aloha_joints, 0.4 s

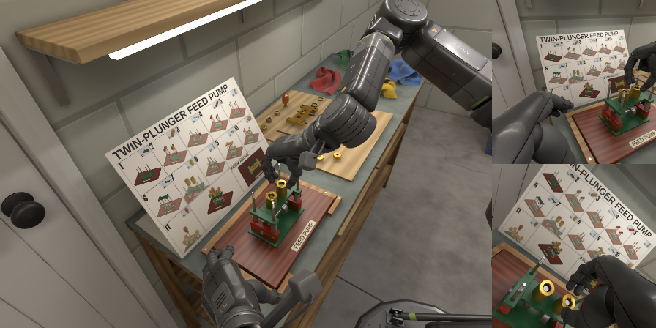R joints 129 27 -111 113 71 -83 106, 514 -97 150, 8 -2 -100, 94 -34 8, 25, tips 15 27 125, 24 66 125, 6 66 126, -10 40 63, -22 39 57. L joints 82 60 -66 106 105 -45 20, 519 139 152, -13 -60 -79, -89 43 -18, 96, tips 15 12 123, 21 -106 124, 4 -106 125, -13 -107 122, -28 -104 102. Torso joints 193. Base. Camera 426 362 610, 26 -71 -65, -96 -28 -8
[1.431, 1.050, -1.154, 1.841, 1.827, -0.794, 0.353, 1.00, 0.015, 0.012, 0.123, 0.021, -0.106, 0.124, 0.004, -0.106, 0.125, -0.013, -0.107, 0.122, -0.028, -0.104, 0.102, 2.248, 0.475, -1.939, 1.978, 1.244, -1.450, 1.855, 0.26, 0.015, 0.027, 0.125, 0.024, 0.066, 0.125, 0.006, 0.066, 0.126, -0.010, 0.040, 0.063, -0.022, 0.039, 0.057, 0.193, 0.000, 0.000, 0.000]

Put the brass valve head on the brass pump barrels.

[1.431, 1.051, -1.154, 1.842, 1.827, -0.794, 0.353, 1.00, 0.015, 0.012, 0.123, 0.021, -0.106, 0.124, 0.004, -0.106, 0.125, -0.013, -0.107, 0.122, -0.028, -0.104, 0.102, 2.270, 0.479, -1.917, 1.964, 1.276, -1.465, 1.824, 0.26, 0.015, 0.027, 0.125, 0.024, 0.066, 0.125, 0.007, 0.066, 0.125, -0.010, 0.041, 0.066, -0.021, 0.040, 0.058, 0.193, 0.000, 0.000, 0.000]
